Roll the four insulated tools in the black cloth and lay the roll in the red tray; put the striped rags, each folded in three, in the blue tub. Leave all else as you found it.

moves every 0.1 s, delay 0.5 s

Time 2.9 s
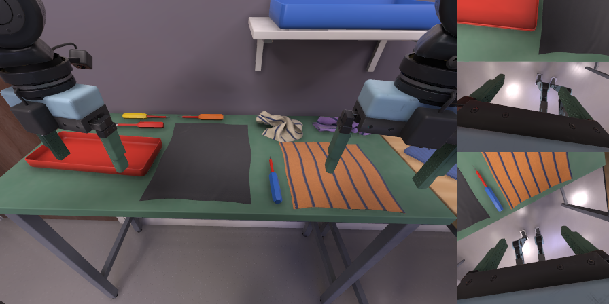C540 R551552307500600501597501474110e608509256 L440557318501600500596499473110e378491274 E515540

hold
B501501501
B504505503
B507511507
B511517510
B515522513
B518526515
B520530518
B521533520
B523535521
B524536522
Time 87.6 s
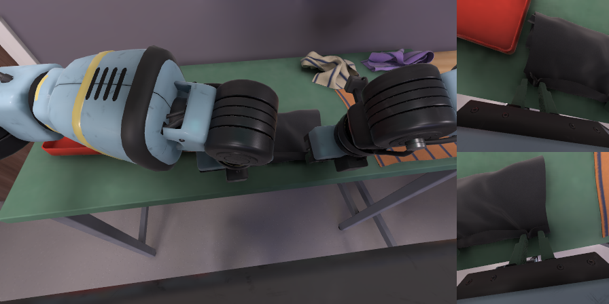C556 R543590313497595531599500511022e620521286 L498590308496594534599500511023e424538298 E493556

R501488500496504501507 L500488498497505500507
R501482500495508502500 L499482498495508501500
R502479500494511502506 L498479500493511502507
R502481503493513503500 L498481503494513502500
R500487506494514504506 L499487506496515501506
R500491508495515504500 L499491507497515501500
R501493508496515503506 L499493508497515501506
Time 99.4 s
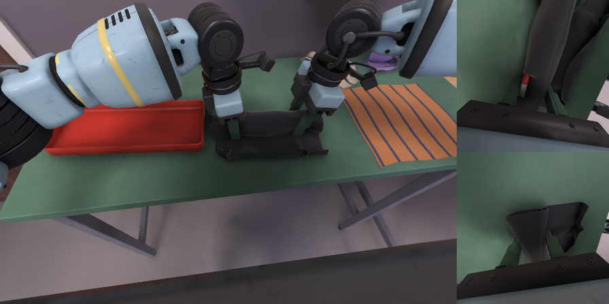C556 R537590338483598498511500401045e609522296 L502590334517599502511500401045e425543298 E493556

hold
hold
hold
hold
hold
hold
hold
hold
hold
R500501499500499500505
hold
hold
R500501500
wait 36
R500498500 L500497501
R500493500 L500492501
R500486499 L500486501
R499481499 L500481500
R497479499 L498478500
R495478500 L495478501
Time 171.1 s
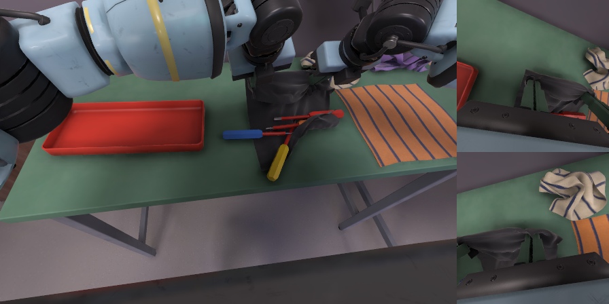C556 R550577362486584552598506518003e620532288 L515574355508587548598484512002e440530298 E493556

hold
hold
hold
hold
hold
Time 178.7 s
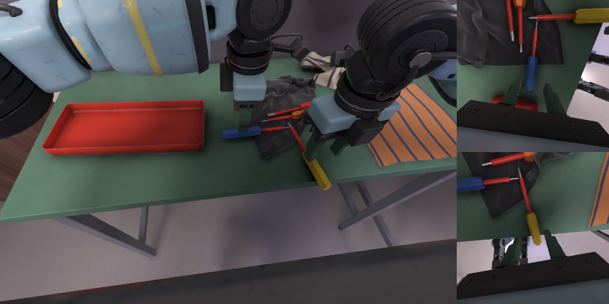C556 R541580309500600500597500525045e616527291 L506579329500600501499501400045e435529298 E493556

R500502500 L500502501500498500500
R501504500 L500504502500497500500
R502506501 L501507502500494500500
R502509502500500500496 L502511503500492500496
R501515502 L502516503500493500500
R501520501500500500495 L502520502500495500500
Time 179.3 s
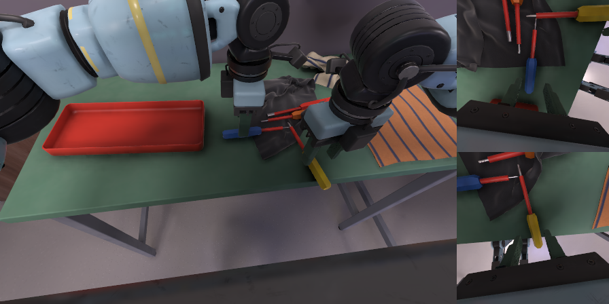C556 R541582309500600500597500525045e616528291 L506582329500600500499500400045e435531298 E493556

R501517500e500505500 L502517501500497500500
R500511500e500500500 L501512500
R500505500e500501500 L500505500
hold
hold
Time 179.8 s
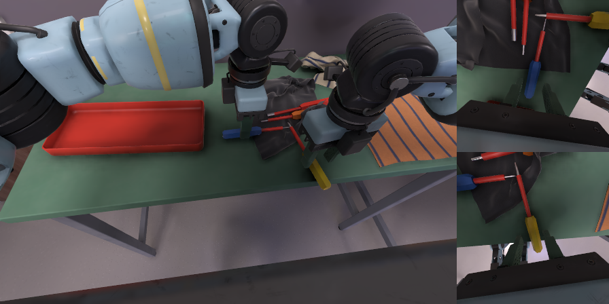C556 R542587309500600500597500525041e617531291 L507586330500600500510500400041e436533299 E493556

R500500500500500500469 L500499500500499500468
hold
L500500500500500500500
hold
hold
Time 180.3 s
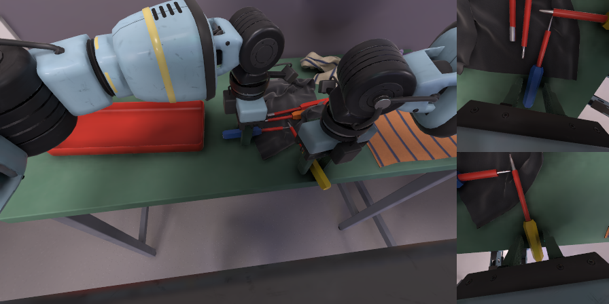C556 R542592309500600500597500525040e617533291 L507592330500600500512500401041e437537299 E493556

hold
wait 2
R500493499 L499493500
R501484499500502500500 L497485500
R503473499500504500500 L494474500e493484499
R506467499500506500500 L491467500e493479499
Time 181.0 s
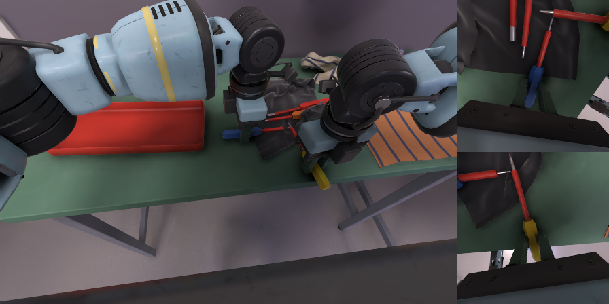C556 R542592309500600500597500525022e617533291 L507592330500600500513500401021e437536299 E493556

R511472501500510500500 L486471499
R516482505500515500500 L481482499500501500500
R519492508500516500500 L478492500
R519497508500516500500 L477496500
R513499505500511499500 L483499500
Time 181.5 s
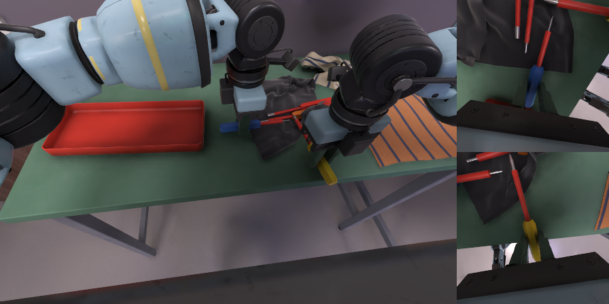C556 R543584309500600500598500521022e617530290 L505584330500600500513500401022e436533298 E493556

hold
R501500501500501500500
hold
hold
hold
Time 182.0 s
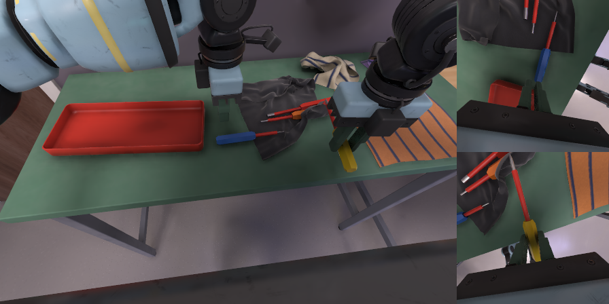C556 R552577312500600500600500494022e623528284 L495577330500600500512500401007e426528298 E493556

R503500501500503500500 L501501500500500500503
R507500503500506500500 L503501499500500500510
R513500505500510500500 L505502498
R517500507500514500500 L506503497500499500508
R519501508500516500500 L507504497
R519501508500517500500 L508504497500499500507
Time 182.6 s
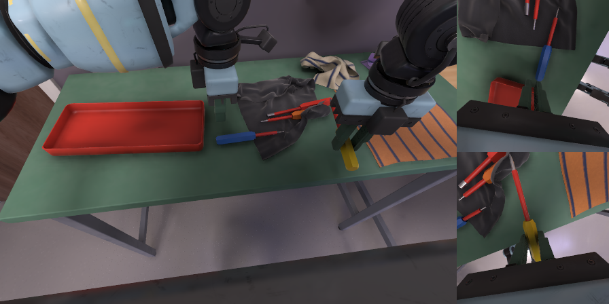C556 R552577312500600500600500493022e624528283 L494577330500600500512500401007e425528297 E493556

R520501508500517500500 L508504497
R520500509500516499500 L507504498500499500508
R520500509500516499500 L508505498
R520500508500517500500 L508507497500499500504
R520501508501517500500 L507510497
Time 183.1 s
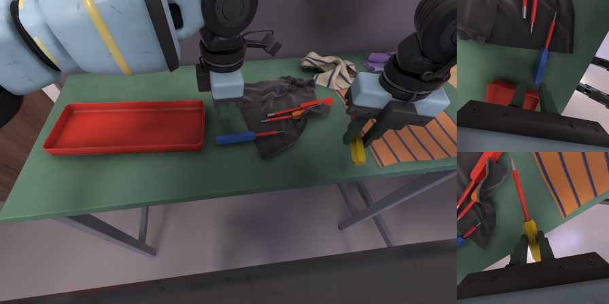C556 R559577315500600500596500472022e628529279 L497578329500600500513500401025e427529298 E493556

R519501508501517500500 L506514497
R519500508500516500500 L504516498
R520500509500516500500 L502517499500499500497
R520500509500517499500e504498493 L501517500
R520501508500517499500 L501516500500500500496
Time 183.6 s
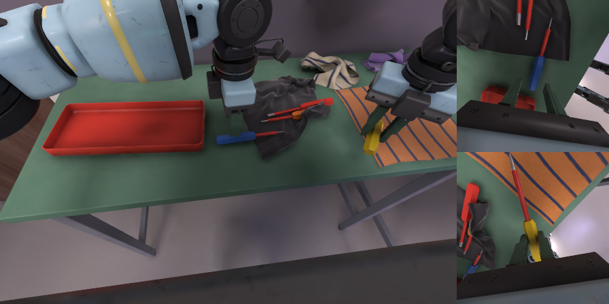C556 R570577319500600500583500443022e632531273 L501581328500600500515500401044e430531298 E493556

R520501509500517500500 L500512500
R519501508500517500500 L500509500500500500469
R519500508500516500500
R520501508500516500500
R520504509500517500500
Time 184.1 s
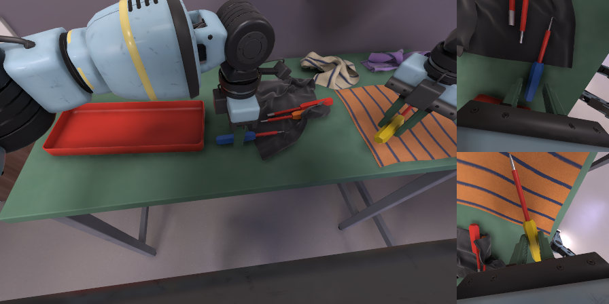C556 R581578324500600500561500421022e634532268 L503590327500600500516500401041e431536299 E493556

R519508509501516499500
R516519507501513499500
R511529504500510500500
R507528503500506500500
R503520502
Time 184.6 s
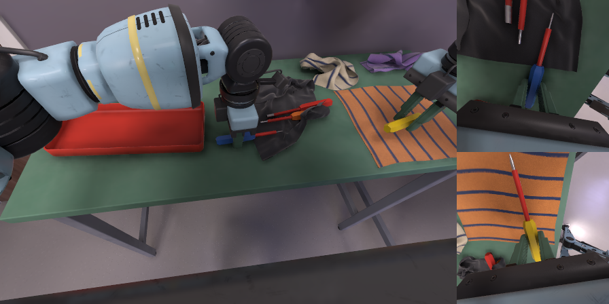C556 R592579328500600500533500406022e636533265 L503594327500600500516500401021e431538299 E493556

R501510500
R500503500
hold
hold
R499500500500501500510 L500496500
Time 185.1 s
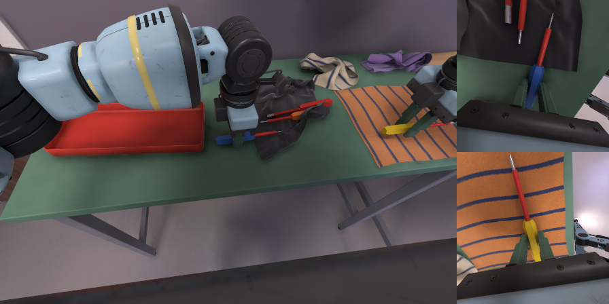C556 R600590331500600500512500401022e637536264 L503594327500600500516500401021e431538299 E493556

R500500500500501500514 L499490500
L498482500
L496477500
L492476501499501500500
R499498499 L486478502e487486498
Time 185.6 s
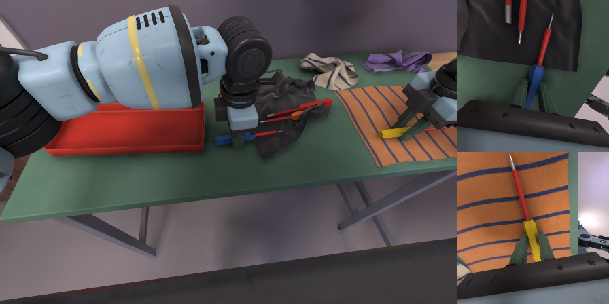C556 R600593332500600500511500401022e637536264 L503594327500600500516500401021e431538299 E493556

R499493500500499500500e501497500 L480485501500501500500
R499485500500498500500e500493500 L475492501500502500500
R497473501500496500500 L473496501
R494467501500494500500 L472499501500501500500
R490472503501489500500 L472500501500501500500
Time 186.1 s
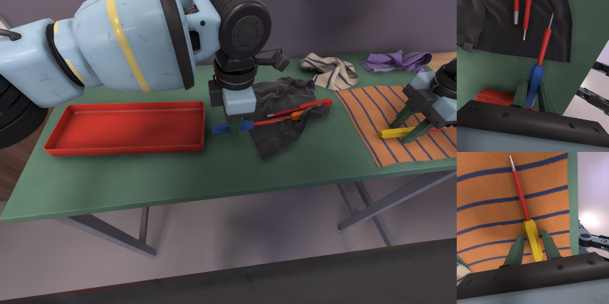C556 R600592332500600500511500401036e637536264 L500583327500600500515500401021e430533298 E493556

R486483504501485499500 L472500501500501500500
R483491505501484499500 L472500500
R483495505502484499500 L471500500499501500500
R483497505502484499500 L472500501499502500500
R484497505502484499497 L472500501e477498490
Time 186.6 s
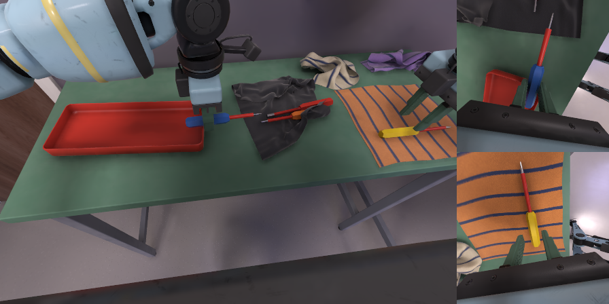C556 R598580332500600501518501402036e637533264 L487579328500600500512500401021e418530296 E493556

R483498505502483499500 L472500501500501501500
R483498505502483499500 L472499500500501501500
R484498505502484499500e493495508 L472500500500502500500
R484497505502484500500 L472500501
R484497505501484500500 L472500501500501500500
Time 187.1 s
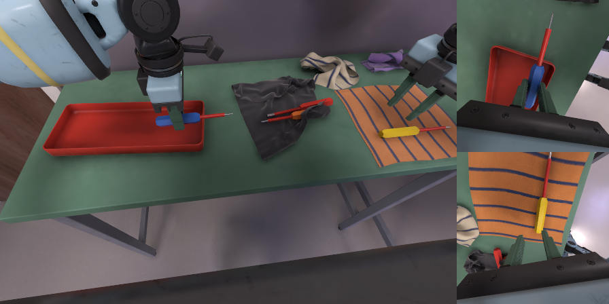C556 R589576334501600504547503412036e634531270 L471579329500600500510500400021e405531293 E493556

R484499504501484499500 L473500501500501500500
R484498505502484499500 L472500501500501500500
R483497505502484499500 L472500500500501500500
R483497505502484499500 L472501500500501500500
R484498505502484499497 L473503501500502501500
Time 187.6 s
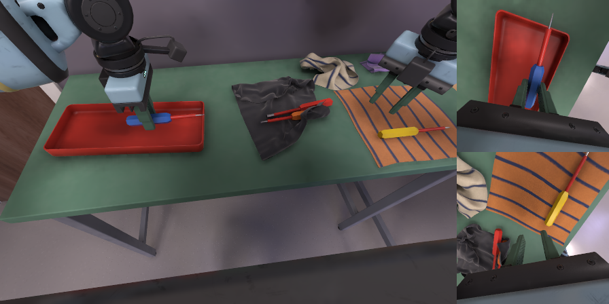C556 R580575337501600508572505431033e631530275 L456580329500600500508500400021e393532287 E493556

R485499505501484499500 L476509501e487501489
R485500504501484499500e493496507 L480516500500501500500
R485500504501484499500 L486521500
R486500504501484499500 L492523500
R487502504501483499500 L496519501
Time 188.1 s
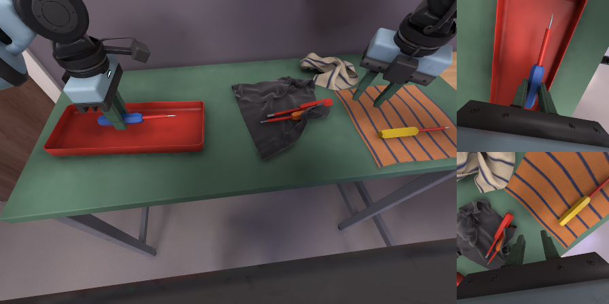C556 R571574340500599512589505456033e627529280 L441580330500600500506500400021e384533280 E493556

R488504504501483498500 L497513501
R488505503501484498500 L499506500
R488505503500484498500
R489504503500485498500 L500500500
R489504503500486498500
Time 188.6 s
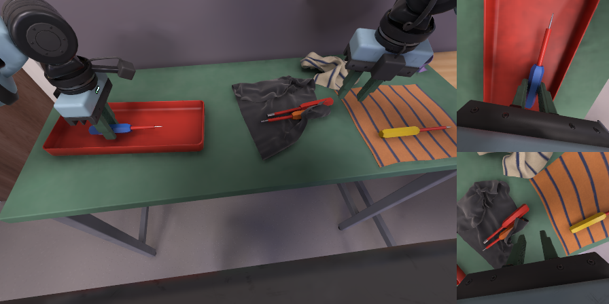C556 R563573342499599513599503485030e623527285 L433589330500600500504500400021e379536276 E493556

R492504502500489499500
R495503501500492499500
hold
R499500500500499500500
R500500500
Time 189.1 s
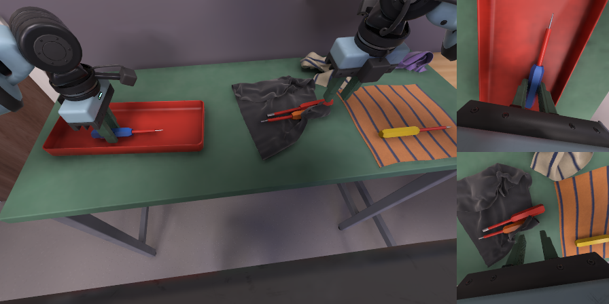C556 R557575344499599514599499515030e618528289 L433591330500600500504500400021e378538276 E493556

hold
L500500500500501500510
L500500500500501500504
hold
hold
L500500500500500500510
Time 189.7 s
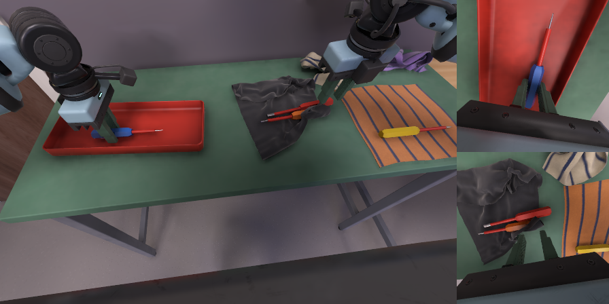C556 R555576345498599513597498525030e617529291 L433591330500600500504500400021e378538276 E493556

hold
hold
hold
hold
hold
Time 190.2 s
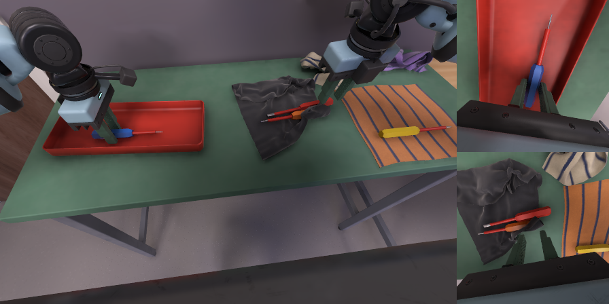C556 R555576345498599513597498525030e617529290 L433591330500600500503500400025e378538276 E493556

L500499500
L501493500500499500500
L503485500500498500500
L508474499500496500500
L512467499500494500500e507483506
L518473499500489500500e511484509
L523485497500485500500e512491510
Re500497499 L526494497500484500500e512496510
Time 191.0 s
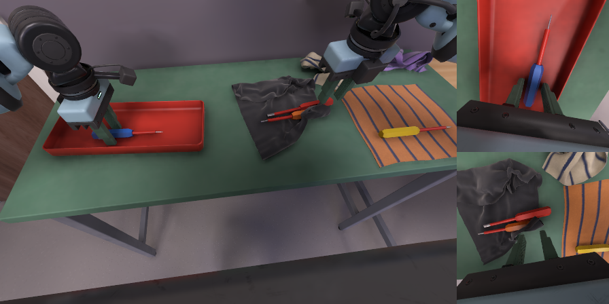C556 R555576345498599513597498525030e617529290 L433590330500600500504500400035e378537276 E493556

L525498497500484500500e514498511
L526499497501484500500e513498510
L525501497501484500497e515498511
L525501497500483499500e514500510
L526498498501483499500e514497509
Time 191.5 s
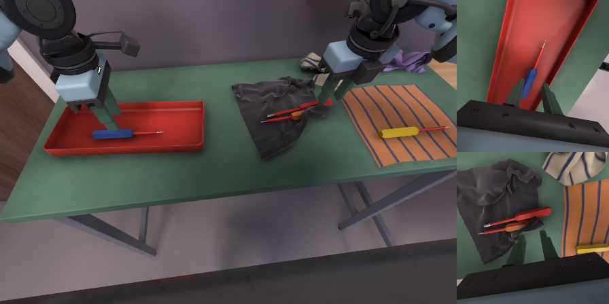C556 R555576345498599514597498525030e617529291 L441578329500600500520500402035e382531279 E493556

L526501497500484500500
L526500497500484500500
L525500497501484499500
L525500497501484499500
L525500497500483500500
